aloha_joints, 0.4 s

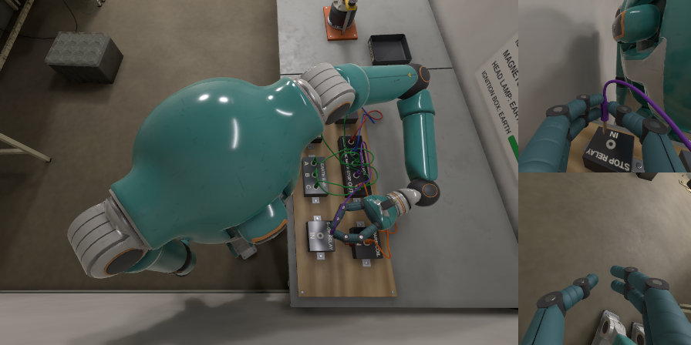R joints 22 -1 124 25 92 42 19, -129 -315 360, -67 8 -74, -38 82 43, 17, tips 0 -18 145, 12 16 146, -12 16 146. L joints 16 70 -23 119 148 -63 -13, 266 143 933, -24 -96 -11, -96 25 -11, 5, tips 0 12 145, 12 -9 146, -12 -11 147. Torso joints 451. Base. Camera 243 -46 1580, -32 18 -93, 59 81 -5
[0.271, 1.227, -0.400, 2.086, 2.579, -1.099, -0.235, 0.04, 0.000, 0.012, 0.145, 0.012, -0.009, 0.146, -0.012, -0.011, 0.147, 0.377, -0.018, 2.159, 0.430, 1.607, 0.728, 0.334, 0.13, 0.000, -0.018, 0.145, 0.012, 0.016, 0.146, -0.012, 0.016, 0.146, 0.451, 0.000, 0.000, 0.000]

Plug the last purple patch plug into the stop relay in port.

[0.242, 1.105, -0.447, 2.025, 2.529, -1.132, -0.230, 0.00, 0.000, 0.000, 0.140, 0.012, 0.000, 0.142, -0.012, 0.000, 0.142, 0.373, -0.014, 2.155, 0.421, 1.603, 0.729, 0.341, 0.13, 0.000, -0.017, 0.145, 0.012, 0.016, 0.147, -0.012, 0.016, 0.147, 0.452, 0.000, 0.000, 0.000]
